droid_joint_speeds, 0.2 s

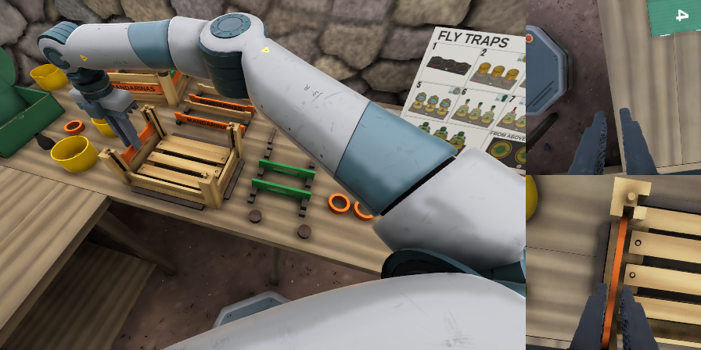R joints 93 -15 -98 48 -82 85 -83, 665 188 89, 0 0 -100, -57 -82 0, 18. L joints 115 83 -93 132 -74 104 16, 381 436 218, 0 0 -100, 57 82 0, 18. Torso joints 684. Base. Head -18 54. Camera 124 -19 559, 55 -19 -81, -32 -95 0

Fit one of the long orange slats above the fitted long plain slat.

[0.27, 0.48, 0.12, 0.84, 0.10, 0.12, 0.35, 0.86, 0.02, -0.07, 0.02, -0.03, 0.05, 0.02, 0.00, 0.80, 0.000, 0.000, 0.000, 0.00, 0.00, 0.00]
